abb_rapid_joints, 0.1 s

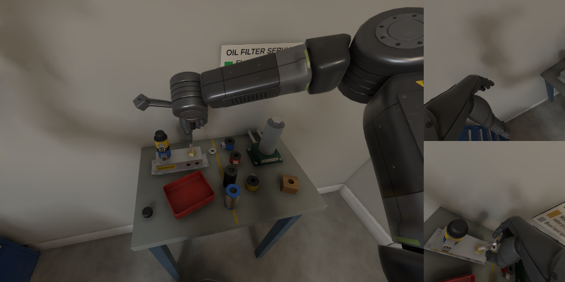R joints 123 19 -114 102 73 -72 97, 538 -45 940, 0 1 -100, 98 -19 0, 19, tips 15 23 124, 15 71 126, 6 43 74, -10 40 66, -22 40 59. L joints 120 63 -64 94 85 -104 29, 468 369 1188, 0 0 -100, -100 0 0, 96, tips 15 12 123, 21 -106 124, 4 -106 125, -13 -107 122, -28 -104 102. Torso joints 218. Base. Head -12 38. Camera 135 -17 1307, 69 -17 -70, -21 -98 3
T_ROB_R: MoveAbsJ [122.7,19.4,-114.3,101.6,73.2,-71.6,97.0], vmax, fine, tool0;
T_ROB_R: g_MoveTo 19.2;
T_ROB_R: Set_thumb [15.1,23.0,124.3];
T_ROB_R: Set_index [15.1,71.1,125.5];
T_ROB_R: Set_middle [6.2,43.3,74.1];
T_ROB_R: Set_ring [-9.9,40.5,65.9];
T_ROB_R: Set_little [-21.8,39.6,58.8];
T_ROB_L: MoveAbsJ [120.1,62.9,-64.2,93.8,84.6,-104.1,28.9], vmax, fine, tool0;
T_ROB_L: g_MoveTo 96.0;
T_ROB_L: Set_thumb [15.1,12.0,123.1];
T_ROB_L: Set_index [21.1,-105.7,124.2];
T_ROB_L: Set_middle [4.0,-106.2,125.3];
T_ROB_L: Set_ring [-12.5,-106.9,121.5];
T_ROB_L: Set_little [-28.1,-104.4,102.2];
Set_torso [217.9];
Set_base [0.0,0.0,0.0];
Set_head [-12.4,38.0];

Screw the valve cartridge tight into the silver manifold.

T_ROB_R: MoveAbsJ [122.0,21.4,-114.0,103.7,70.7,-70.3,101.7], vmax, fine, tool0;
T_ROB_R: g_MoveTo 20.1;
T_ROB_R: Set_thumb [15.4,22.2,124.3];
T_ROB_R: Set_index [15.0,71.5,125.5];
T_ROB_R: Set_middle [5.8,43.7,74.2];
T_ROB_R: Set_ring [-10.0,40.6,65.2];
T_ROB_R: Set_little [-20.8,38.6,59.8];
Set_base [-0.2,-0.1,0.0];
